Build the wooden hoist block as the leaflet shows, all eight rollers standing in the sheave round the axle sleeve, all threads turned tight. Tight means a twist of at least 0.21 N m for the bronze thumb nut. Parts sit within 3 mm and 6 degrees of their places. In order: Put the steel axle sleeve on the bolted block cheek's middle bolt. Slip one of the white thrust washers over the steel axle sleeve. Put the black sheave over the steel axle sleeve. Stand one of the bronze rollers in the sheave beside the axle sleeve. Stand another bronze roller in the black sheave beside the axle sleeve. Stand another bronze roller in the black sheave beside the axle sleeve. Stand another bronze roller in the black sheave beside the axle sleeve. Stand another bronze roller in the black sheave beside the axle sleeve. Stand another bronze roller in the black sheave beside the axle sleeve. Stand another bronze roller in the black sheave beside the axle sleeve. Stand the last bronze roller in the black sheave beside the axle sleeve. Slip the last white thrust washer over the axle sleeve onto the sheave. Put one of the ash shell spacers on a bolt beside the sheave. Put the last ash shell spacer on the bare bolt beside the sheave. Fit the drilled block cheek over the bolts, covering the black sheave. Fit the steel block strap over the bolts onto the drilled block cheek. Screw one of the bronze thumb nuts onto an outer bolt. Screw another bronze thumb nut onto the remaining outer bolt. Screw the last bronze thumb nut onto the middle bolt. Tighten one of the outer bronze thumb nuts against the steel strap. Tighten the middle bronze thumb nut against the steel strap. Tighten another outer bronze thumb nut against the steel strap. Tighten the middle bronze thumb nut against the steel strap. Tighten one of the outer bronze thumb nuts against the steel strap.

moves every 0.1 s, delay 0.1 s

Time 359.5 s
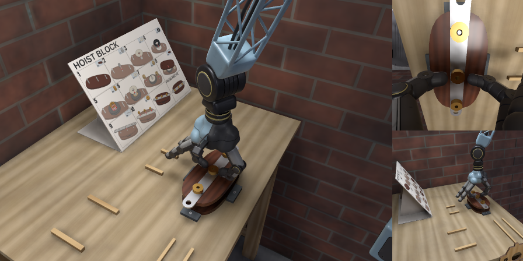C539 R514654401500600500415500553035t500470658i530624657m500528660r470624658e551484358

R496493494500489500500r500501499
R494497491500484500500
R493499489500482499500r500502498e500500496
R492500488500482499500e498501495
R492500488500482500500e500500498
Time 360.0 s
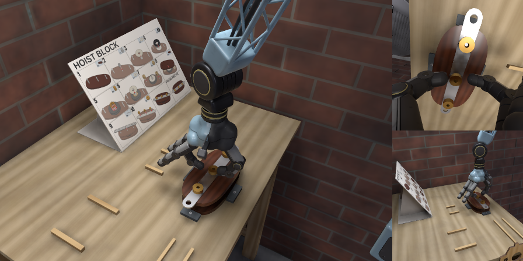C539 R511652396501600500404501527035t500470658i530625657m500528660r470623659e553483356

R493500489500482500500
R493500488500481500500r500503497
R492500488500481500500
R492500488500482500500
R493500489500482500500
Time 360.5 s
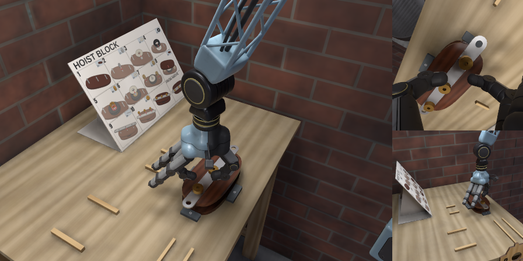C539 R507652390500600500400500491035t500470658i530625657m500528660r470622659e553482356

R493500488500482500500
R494500491500485500500
R495500493499489500500
R498500497499494500500
R500500499
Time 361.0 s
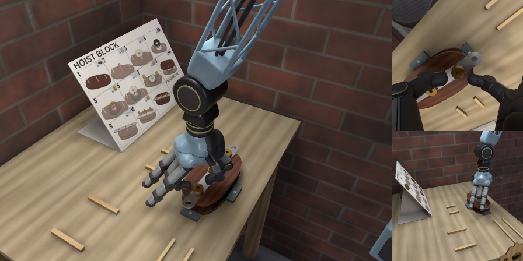C539 R504652385501600499406500467035t500470658i530625657m500528660r470622659e553482357

hold
hold
R499502500500496500500
R499505500501492500500
R500507501501488501500
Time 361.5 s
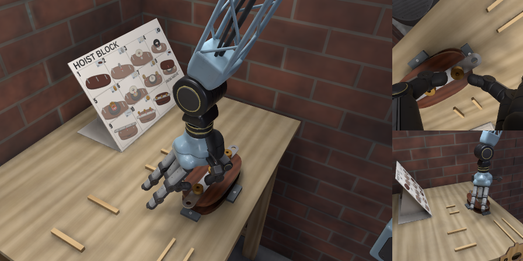C539 R504653385501600500408501461035t500470658i530625657m500528660r470622659e553483357

R500508500500487501500
R500508500500489500500
R500508500500493500500
R500505500
hold
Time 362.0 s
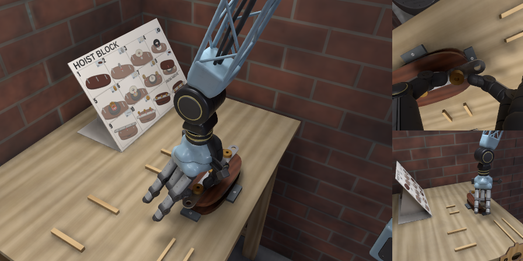C539 R503657385500600500416500446035t500470658i530625657m500528660r470622659e551485361

hold
hold
Rt500502500m500498500r500502498
Rt500505500m500495500
Rm500495500
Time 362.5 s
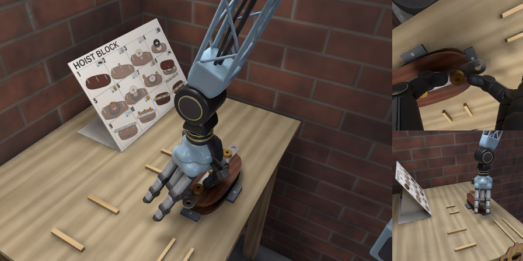C539 R504657385500600500415500447029t500473658i530625657m500525660r470621660e551485361

Rt500504500m500495500r500503497
Rt500503500m500495500
Rt500498500m500498500
Rt500502498i500497502m500493496r500502498
Rt500508495i500494505m500485492r500499501
Rt500512494i500493506m500480489r500495504
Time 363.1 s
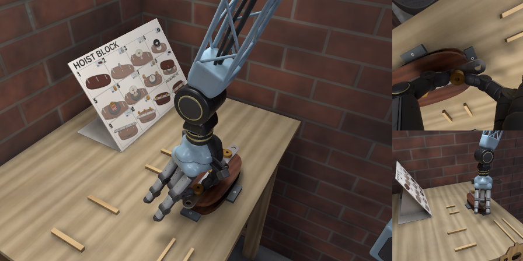C539 R503657385500600500415500447022t500475657i530621660m500520659r470620662e551485361

R501500500500504500500i500492506r500493505
R501499500500509500500t500512495i500492506m500480490r500492506e498500493
R501499500500512500500i500492506r500492505
R501499500500512500500i500492505r500492505
R501499500500512500500i500492505r500493504
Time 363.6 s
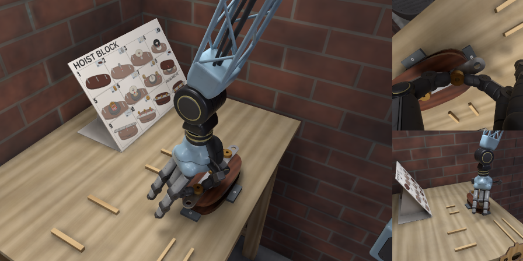C539 R504657385500600500408500461021t500476657i530609669m500520660r470608670e550485358

R501500500500512500500i500492505r500493504
R501500500500512501500i500492505r500493504
R501499500500512501500
R501499500500512500500
R501500500500512500500
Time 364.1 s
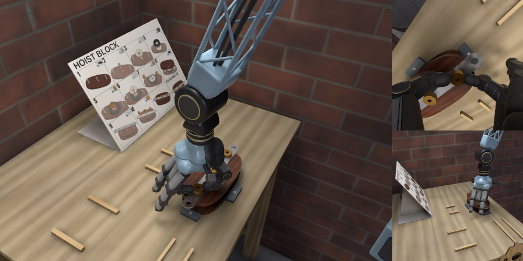C539 R504657385500600500402500482021t500476657i530599675m500520660r470599675e549486356

R501499500500512500500
R501499500500511500500
R501500500500507500500
hold
hold
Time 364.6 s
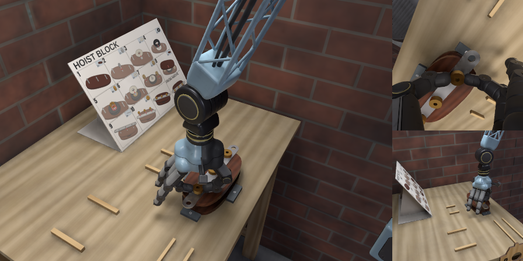C539 R504657385500600500400500497022t500476657i530599675m500522660r470599675e549486354

Rt500506497m500489495
Rt500501500m500499500
Rt500499500m500500501
Rm500499500
Rt500499500m500499499
Rt500498500m500500499
Rt500494500i500502499m500504499r500502499
Rt500493501i500513492m500506499r500513492
Rt500497500i500515491r500519488
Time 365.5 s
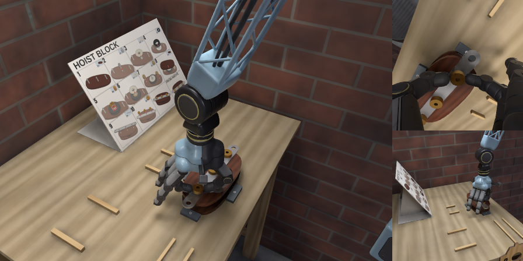C539 R504657385500600500400500497032t500470658i530603673m500526660r470603673e549486354

Ri500514490m500502500r500518487
Rt500501500i500511492r500511491
Rr500505496
Ri500506495m500499500
Ri500505496
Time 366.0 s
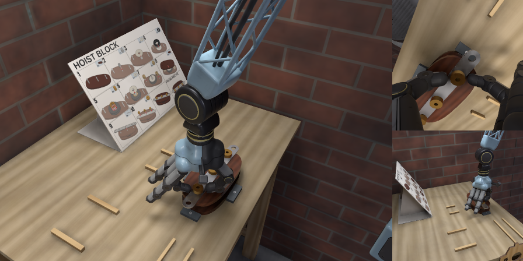C539 R504657385500600500400500497035t500470658i530619662m500528660r470618663e549486354

Ri500505496r500505496
R500499500r500504496
R500497500500498500500i500504496
R500496500500495500500
R500498500500491500500
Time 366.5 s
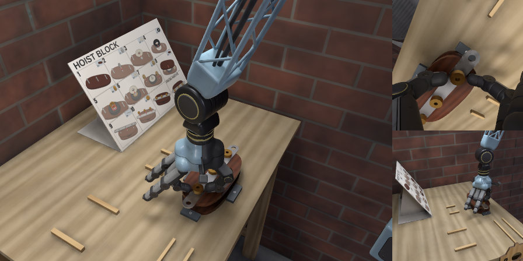C539 R504656385500600500400500495034t500470658i530624658m500527660r470624657e550485354

R500501500500491500500
R500503499500493500500
R500503499
R501501500500499500500
hold
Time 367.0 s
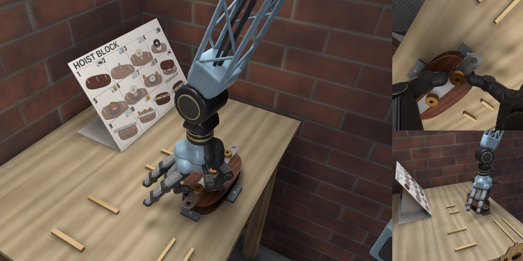C539 R504657385500600500401500483034t500470658i530625657m500527660r470624657e550485356

R500500501
hold
R500500500
Rt500502500m500499500
Rt500505500m500495500
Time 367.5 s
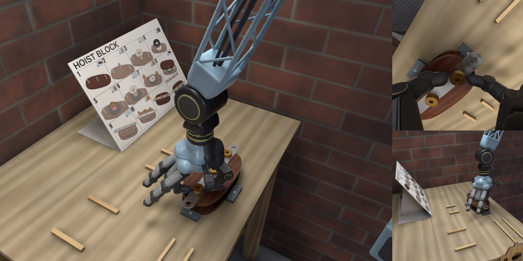C539 R504657385500600500401500483034t500470658i530625657m500527660r470624657e550485356

hold
Rt500504500m500495500
Rt500503500m500495500
Rt500498500m500499500
Rt500503497i500496503m500493496r500497503
Rt500508495i500493506m500485492r500493506
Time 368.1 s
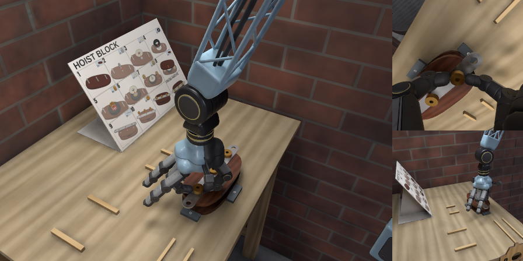C539 R504657385500600500401500483024t500474658i530624658m500522660r470624657e550485356

Rt500511494i500492506m500481489r500493506e498501495
R501499501500505500500i500492506r500492506
R501499501500510500500t500512495i500492506m500480490r500492506
R501499501500512500500i500492505m500481491r500492506
R501499500500512500500i500492505r500492505
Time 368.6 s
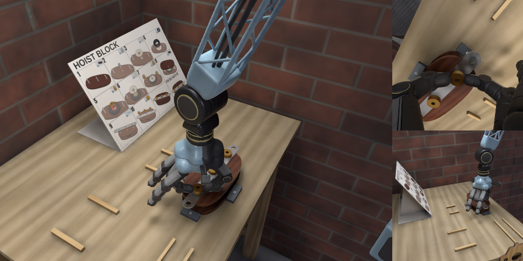C539 R504657385500600500400500494021t500476657i530611667m500521659r470612667e548486353

R501499500500512500500t500511495i500492505m500480490r500492505
R500500500500512500500i500492504r500492505
R500500500500509500500i500492504r500492505
R501499500500506500500i500493504
R501500500500505500500
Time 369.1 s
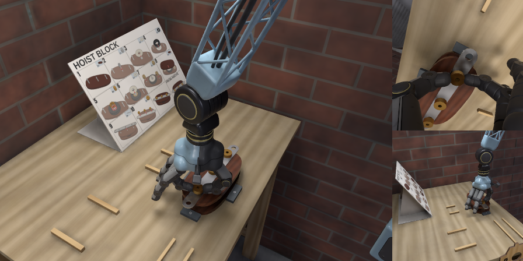C539 R504657385500600500401500512021t500476657i530599674m500521659r470600674e548486351

R500500500500499500500i500495503
hold
hold
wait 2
Rt500506497m500488495
Rt500501500m500498500
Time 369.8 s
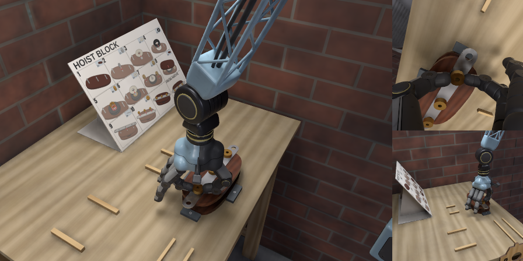C539 R504657385500600500401500510022t500476657i530595676m500521659r470599675e548486352

Rt500499500m500500501
Rm500500499
Rt500499499m500500499
Rm500500499
Rt500496500m500504500
Rt500495500m500504500
Rt500496500
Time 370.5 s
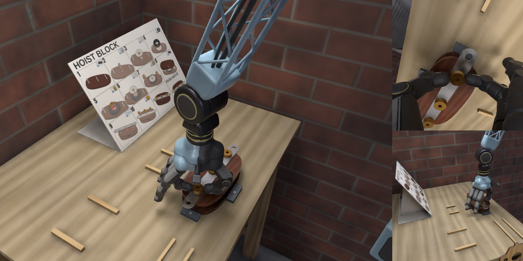C539 R504657385500600500401500511029t500472657i530595676m500525659r470599675e548486351

Rt500499500i500515492r500512492
Rt500500501i500520489r500519488
Ri500523486r500519487
Ri500515489r500513490
Ri500510492
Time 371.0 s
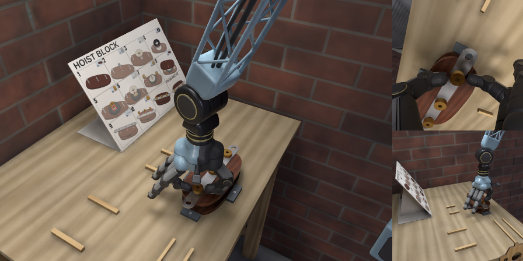C539 R504657385500600500401500511033t500470658i530617664m500527659r470618663e548486351

Rr500505496
R500497500i500503497
R500491500r500505496
R502488503i500501499r500504496
R506489509
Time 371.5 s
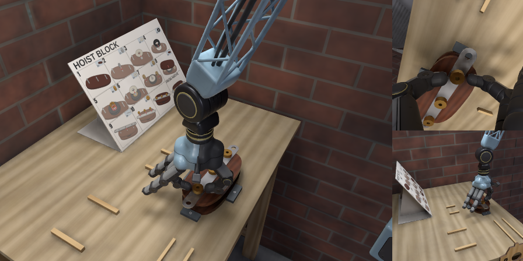C539 R504655385500600500401500511033t500470658i530621660m500527659r470622659e550484351

R511492515500499500500i500505496
R514496520
R516499523i500502498
R516500524
R514500522500499500500
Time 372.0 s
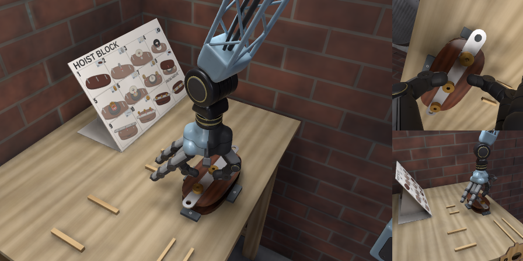C539 R510652395500600500400500510033t500470658i530625657m500527659r470624657e554482359

R511500517
R507500511
R503500505
hold
hold
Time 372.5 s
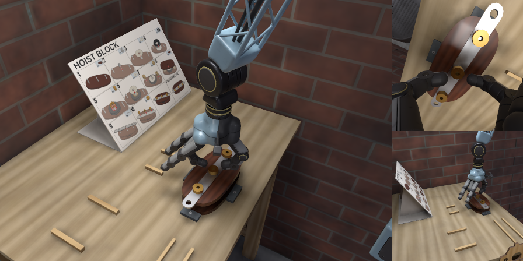C539 R514652402499600500400499509033t500470658i530625657m500527659r470624657e555482363

hold
hold
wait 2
R500505500500495499500
R500510501500490499500
R500512501500489500500
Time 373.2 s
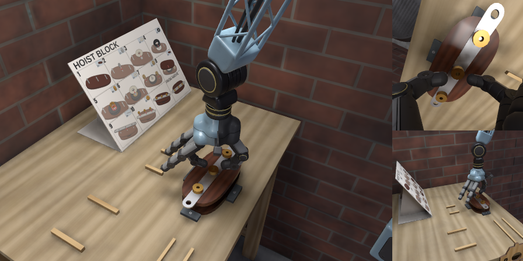C539 R514654402500600500400500504033t500470658i530625657m500527659r470624657e554483364

R500511500500491500500e495506507
R501507500500495500500e496505503
Re499502501
R500500500
Rm500501501
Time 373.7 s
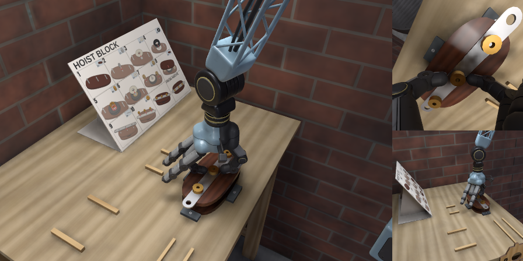C539 R514658402501600500400501493033t500470658i530625657m500527659r470624657e552485366

Rt500502500m500499501
R500499500t500505500m500496500
R500498500t500505500m500495500
Rt500504500m500495500
Rt500503500m500495500
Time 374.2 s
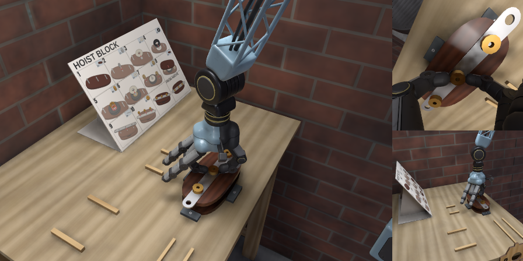C539 R514657402500600500400500493025t500475658i530625657m500523660r470624657e553485366

Rt500500499i500499501m500497498
Rt500504497i500495504m500490495r500495505
Rt500509495i500493506m500483491r500493506
Rt500511495i500493506m500481490r500493506
R501499500500505501500t500512495i500492506m500480490r500492506
R501499500500510501500t500512495i500492506r500492506
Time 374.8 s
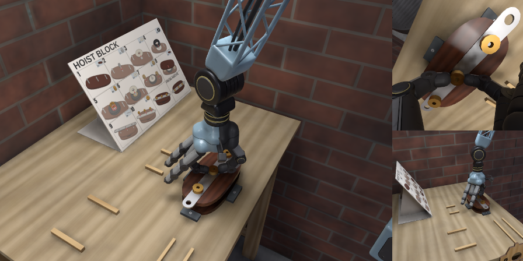C539 R514657402500600500400500496021t500476657i530616664m500520659r470617664e553485366

R501499500500512500500i500492506r500492506
R501499500500512500500i500492505r500492505
R501499500500513500500i500492505r500492505
R501499500500513500500
R501500500500513500500i500493504m500479489r500494504
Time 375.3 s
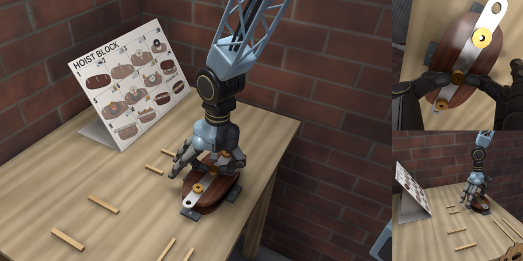C539 R514657402500600500402500519021t500477657i530605672m500521660r470605672e551485363

R501500500500512501500
R501499500500509501500
R501499500500506500500i500498501r500500499
R500500500500505500500
R500500500500498500500i500498500r500500499
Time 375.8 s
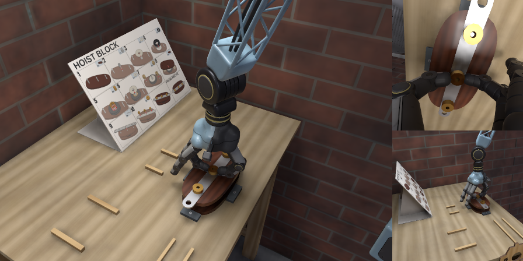C539 R514657402500600500406500533021t500476657i530599675m500521660r470601674e551485362

Rr500496502
Ri500497501r500494503
hold
hold
Rt500506497m500489495r500500499
Rt500500501i500501499m500499500r500502499
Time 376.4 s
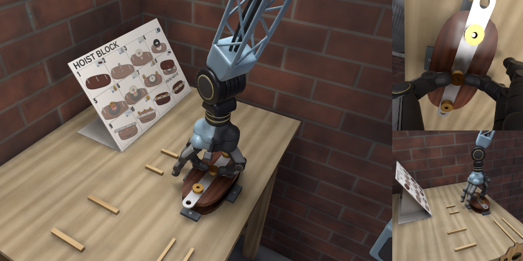C539 R514657402499600500404500529023t500475658i530596676m500522660r470597675e551485362

Rt500499500m500500501
Rm500500499
Rt500499499m500500499
Rm500500499
Rt500495500i500502499m500504500r500502499
Rt500494501i500513493m500506500r500514492
Ri500516491r500519489
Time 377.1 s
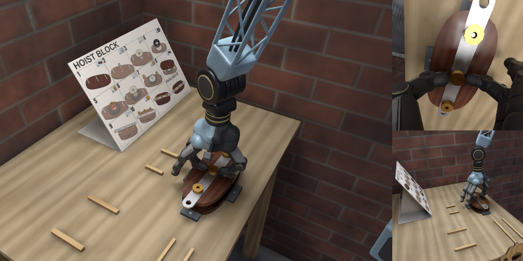C539 R514657402500600500405500530034t500470658i530604671m500527660r470606671e551485362

Rt500499500i500520488m500502500r500518488
Ri500516489r500513490
Ri500510492m500499500r500505496
Ri500504496r500505496
Ri500505496r500505496
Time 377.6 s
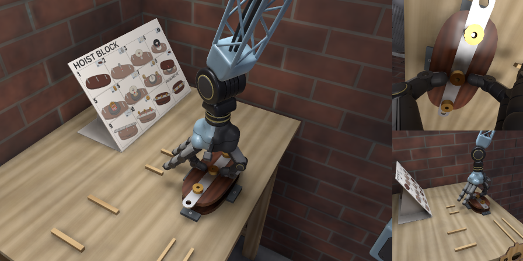C539 R514657402500600500405500530035t500470657i530620661m500528660r470620661e551485362

Ri500503497r500504496
R500496500i500504496
R500491500r500504496
R503488503r500503497
R507489510500501500500
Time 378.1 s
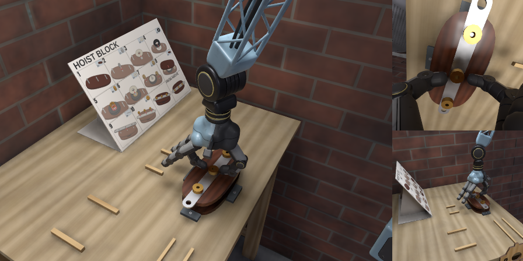C539 R514654402499600500405499530034t500470658i530624657m500528660r470621661e553483361

R511493517
R514497521500501500500r500503497
R516500523500502500500
R516500524r500503497
R514500521500501499500r500503497
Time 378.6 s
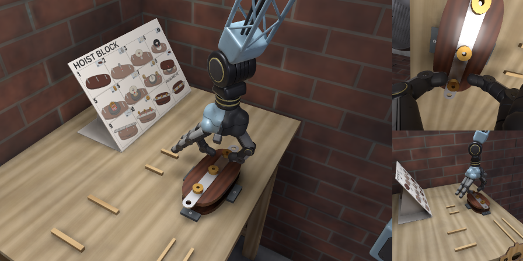C539 R522652415499600500405499533034t500470658i530625657m500528660r470618663e557482369

R511500516r500503497
R507500510500501500500r500503497
hold
Rr500505496
Rr500506495
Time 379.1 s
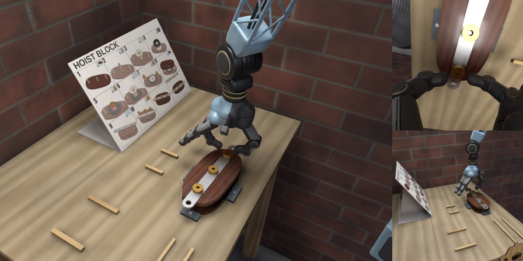C539 R525652418499600500406500534034t500470658i530625657m500528660r470616664e558482372

Rr500506495
R500503500r500505496
R499507500501501500500r500505496
R499511500501502499500r500505496
R500512500
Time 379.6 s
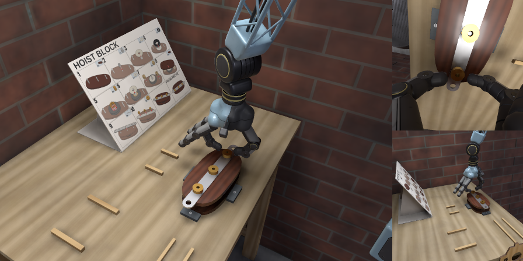C539 R524656418501600501406500535034t500470658i530625657m500528660r470623658e556484373

R500509500500501500500e494506502
Re497503500
hold
hold
hold
Rt500503500m500497500
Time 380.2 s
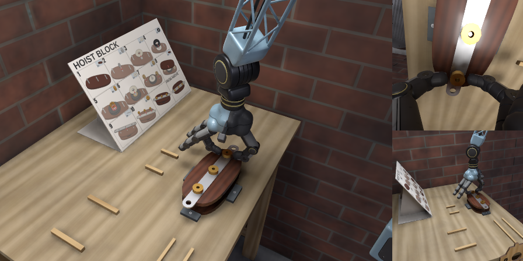C539 R524657418500600501407500536034t500470658i530625657m500528660r470625657e554486373

Rt500505500m500495500
Rm500495500
Rt500504500m500495500
Rm500495500
Rt500498500m500499500
Rt500503498i500497503m500492496r500496503
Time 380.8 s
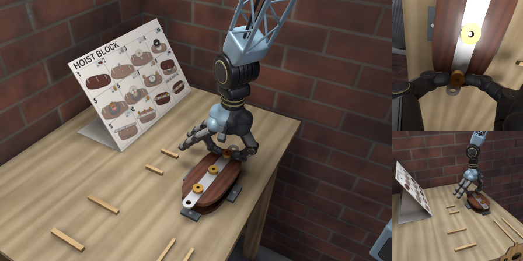C539 R524657418500600501407500536024t500474658i530625657m500522661r470625657e554486373

Rt500508495i500493506m500485491r500493506
Rt500512494i500493506m500480489r500493506
Rt500510495i500492506r500492506
R501499500500503500500t500512495i500492506m500480490r500492506
R501499500499508501500i500492506r500492506
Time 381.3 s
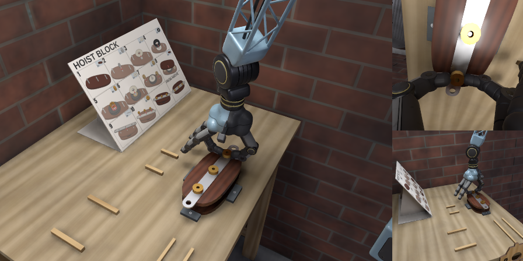C539 R524658418500600500407500537021t500476657i530615665m500520659r470614666e554486373

R501499500499511501500i500492505r500492505
R501499500500512500500i500492505r500492505
R501499500500512500500i500492505r500492504
R500499500500512500500i500492505r500492504
R501499500500510500500
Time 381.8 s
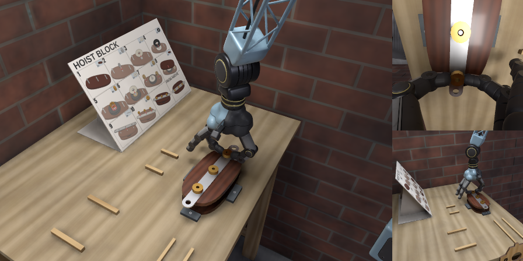C539 R524657418500600500417500556021t500476657i530602673m500521659r470601673e553486371

R501499500500507500500i500496502r500493503
R501499500500505500500
R500500500500500500500
Ri500498500m500479489
hold
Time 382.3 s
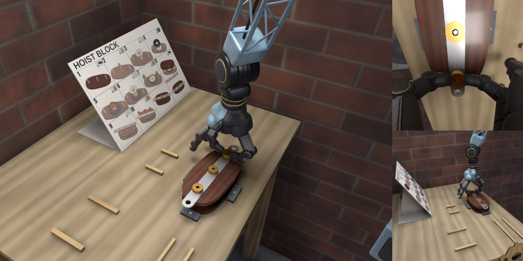C539 R524657418500600500420500560021t500476657i530596675m500520659r470595676e553486371

Ri500497501
hold
Rt500511495m500480490
Rt500505498i500501500m500490496
Rt500499500m500499500
Rm500501500
R501500500
Rt500499500
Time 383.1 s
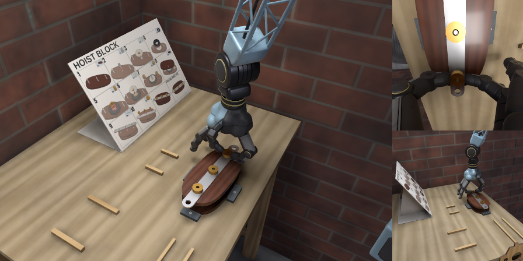C539 R525657418500600500420500560026t500474657i530596676m500523660r470595676e553486371

Rm500500499
Rt500495500i500503498m500505499r500504498
Rt500494501i500515491m500505500r500515492
Rt500496500i500520488r500517491
Rt500499500i500516490r500516490
Ri500513491r500514490
Ri500509493r500512491
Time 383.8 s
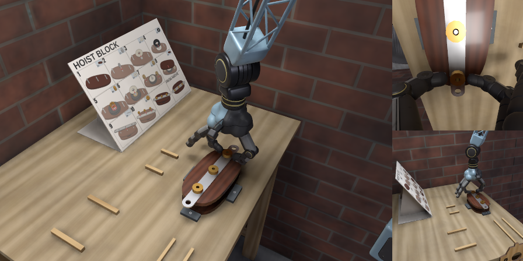C539 R525657418500600500420500560035t500470657i530616664m500528660r470614666e553486371

Ri500506495
Ri500503497r500504496
hold
R500497500t500496500i500504496m500504500
R499492500t500493501m500507501
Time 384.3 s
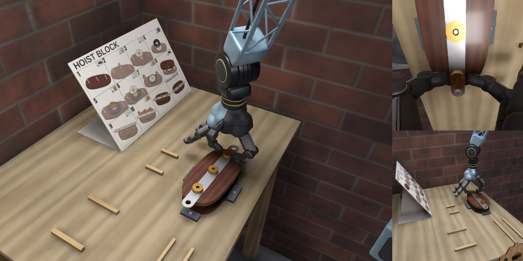C539 R525657418500600500420500560035t500470657i530622660m500528660r470623657e553486371

R499484501t500490507m500510506r500501500
R499475501t500491509m500509509
R498465501m500506507
R497457502
R497455502t500497502
